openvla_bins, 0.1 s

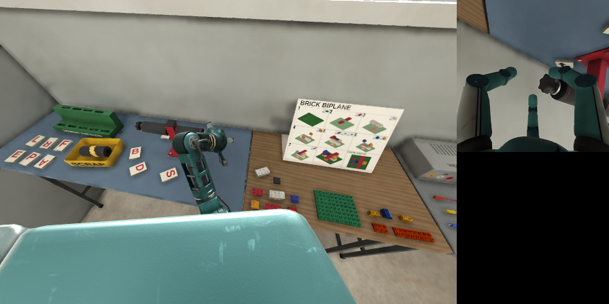R -51 -65 675, 0 -21 98, -99 -11 -2, 63, tips 0 -40 152, 34 20 152, -34 20 153. Base. Head 86 52. Camera 653, 0 -62 -79

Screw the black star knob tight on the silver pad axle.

128 128 129 129 110 125 111 128 128 128 128 128 128 128 128 128 128 128 128 128 128
